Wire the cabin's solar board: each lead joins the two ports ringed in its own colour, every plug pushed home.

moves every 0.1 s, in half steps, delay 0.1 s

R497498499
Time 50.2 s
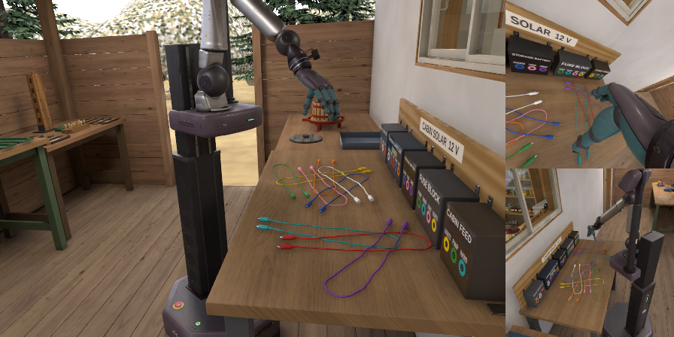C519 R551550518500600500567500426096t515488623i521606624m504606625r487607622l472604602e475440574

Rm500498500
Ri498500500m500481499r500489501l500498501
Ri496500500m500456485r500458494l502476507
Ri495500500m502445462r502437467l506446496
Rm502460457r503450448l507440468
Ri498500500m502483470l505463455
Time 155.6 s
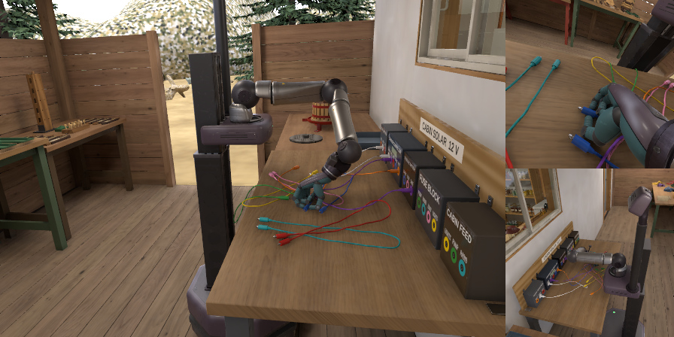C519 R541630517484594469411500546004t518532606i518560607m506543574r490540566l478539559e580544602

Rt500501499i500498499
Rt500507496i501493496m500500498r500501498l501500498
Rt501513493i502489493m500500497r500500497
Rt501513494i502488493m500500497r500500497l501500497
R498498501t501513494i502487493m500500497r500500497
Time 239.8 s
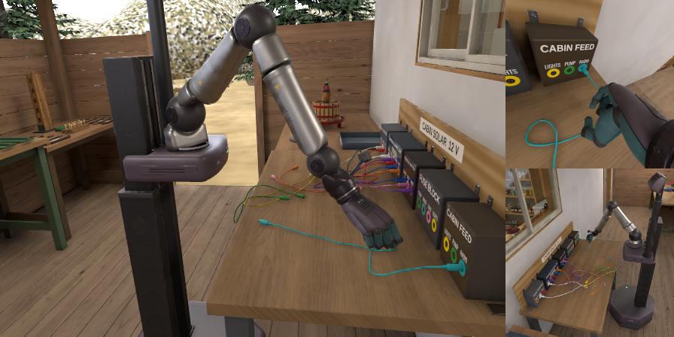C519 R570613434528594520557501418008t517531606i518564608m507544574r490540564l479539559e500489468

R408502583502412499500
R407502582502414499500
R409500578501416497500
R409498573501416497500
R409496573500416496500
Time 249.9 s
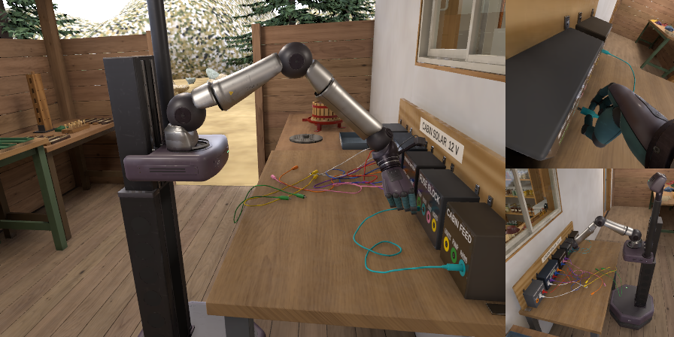C519 R611618480533594494482500402002t518534606i518557608m507545563r490543556l478542551e531510511

hold
R503496498t501507497i502492496
Rt501509496i502491495
Rt501510495i502489494
Rt502512494i502488493
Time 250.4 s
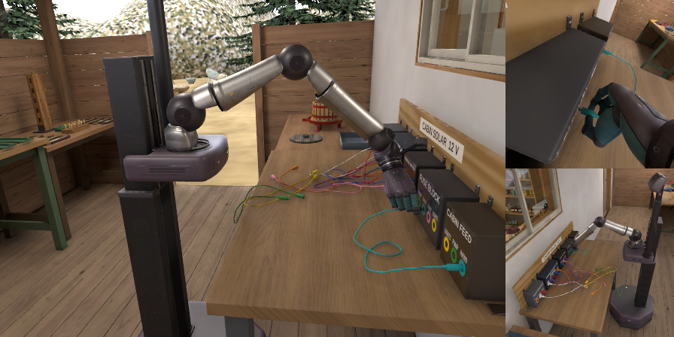C519 R612618480533594494482500402002t517534606i519557608m507545563r490543556l478542551e531512512

Rt503513493i503487492
R503496501t504520488i505480486r500500501
R509496499t504524484i506477482
R514496501t504526483i506476482
R522494501r500500499
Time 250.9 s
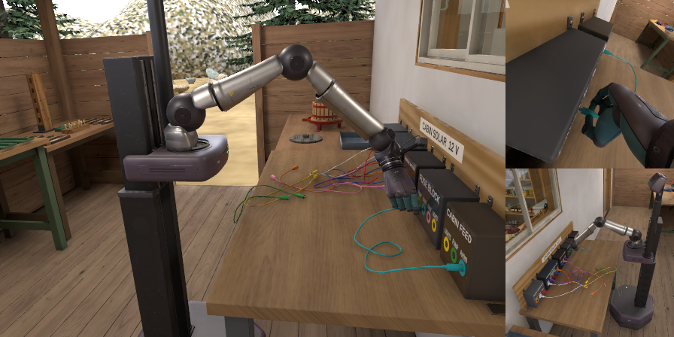C519 R612618480533594494482500402001t518535605i519557607m507545563r490543556l478542551e531512512

R523494503i506476481
R524492504
R517494506
R515494505
hold
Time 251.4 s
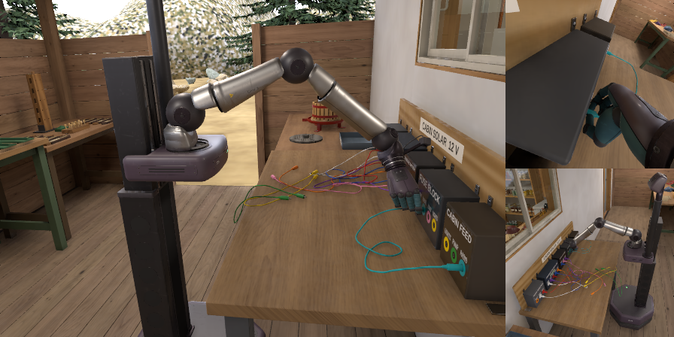C519 R614618480533594494481500402000t516536605i518558608m507545563r490543556l478541551e532514512

hold
R505496501t504519488i505480487
R498498497t501507497i501492497
R496498498t500499500i500501500
Rt500497500i500503500
Rt500496501i500504499
R495498499t500496501
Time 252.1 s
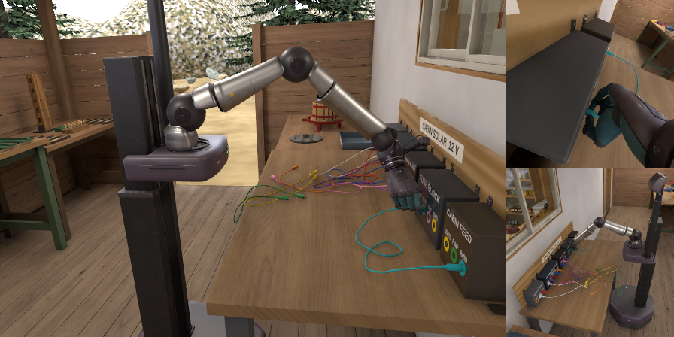C519 R614618480534594494482500402003t516534606i518560608m507545563r490543556l478541551e532513512

R484488500t500499500
R472480503i499501500m500499504r500498504l500500502
R458470504t501500500m500499506r500499504l500499503
R450464507m500500506r500498507l501498506
R450464507m500500506r500500504
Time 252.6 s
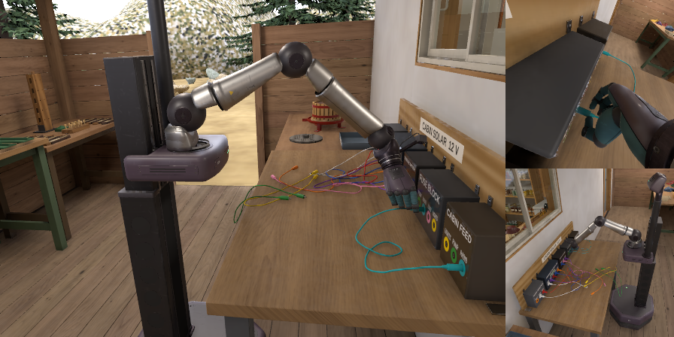C519 R611616481534594494482500402007t516531606i518563607m507544567r490542559l478541553e530509512

R456468505500498500500m500500505r500501503l500500503
R469480502r500500502l500500502
R482488501
Rm499500501
Rr500499501l501500501
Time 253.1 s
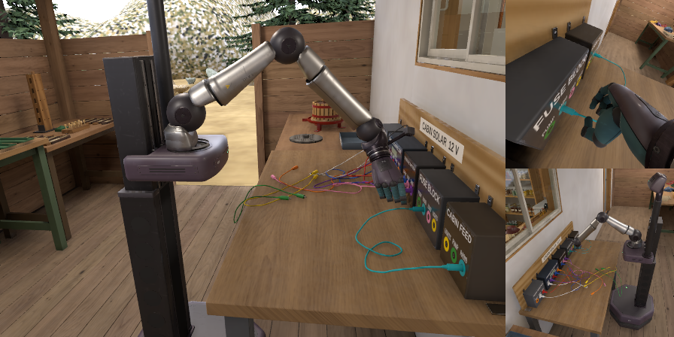C519 R603610482534594494483500401007t517531606i518563607m507544573r490541564l478539558e525500513

Rm500500501
Rr500499501
Rr500500501
hold
R485500507t500497500i499503500
R465500519e491484520
R435502539t500498500i500502500e479468536
R403502560500498500500e467454550
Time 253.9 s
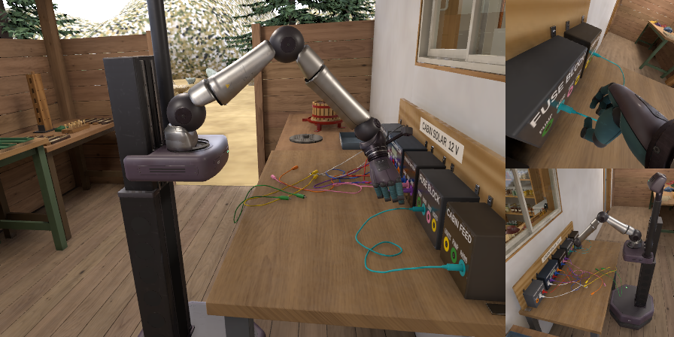C519 R601610483534594494483500401011t517529606i517565608m506544574r490540566l479539559e525499514

R379506575500498500500e459448560
R366506583500496500500
R360506586
R359508587500496500500
R357508588
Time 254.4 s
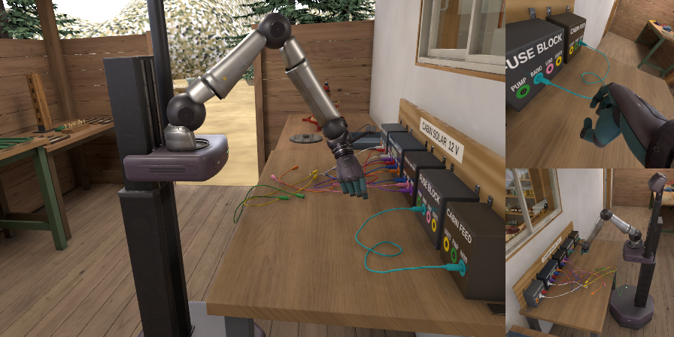C519 R579611498534594495485500401012t517528606i518566608m506544574r490540566l479539559e517489526

R357508588
R359506587501498502500e452476564
R359508587501496502500
R360508589
R359508587500496500500
